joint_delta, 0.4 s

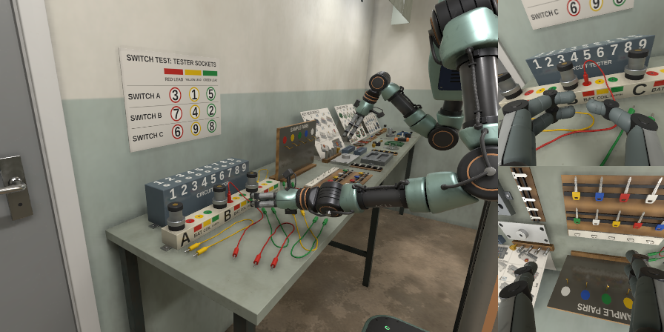R joints -3 11 138 1 -110 -92, 428 -292 224, 42 -15 -89, -6 98 -19, 126, tips 0 -75 146, 12 74 147, -12 74 147. L joints -23 20 96 59 6 38, 501 356 88, 97 3 -22, -2 -97 -22, 14, tips 0 16 130, 12 -15 130, -12 -15 131. Torso joints 822. Base. Camera 42 1017 420, 57 -77 -28, -81 -59 1

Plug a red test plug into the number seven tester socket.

R500500499499500500500 L511712522484249611501t500500500i500500500m500499500 B500500500
